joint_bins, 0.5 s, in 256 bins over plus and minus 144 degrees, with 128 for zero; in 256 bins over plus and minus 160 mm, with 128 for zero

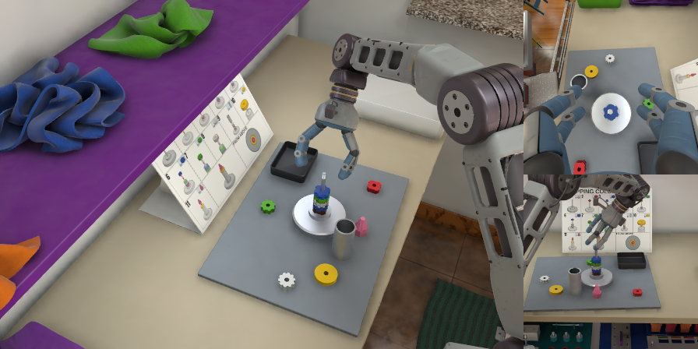R joints 56 38 76 27 93 -48, 694 -392 1044, 15 59 -79, 97 -24 0, 80, tips 18 -49 147, 18 48 147, -18 49 147, -18 -48 146. Torso joints 369. Base. Camera 669 422 1821, 14 -69 -71, -98 -19 -1

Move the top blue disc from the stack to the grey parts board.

128 131 131 128 123 125 113 128 139 128 128 117 128 128 117 128 128 140 128 128 128 128 128
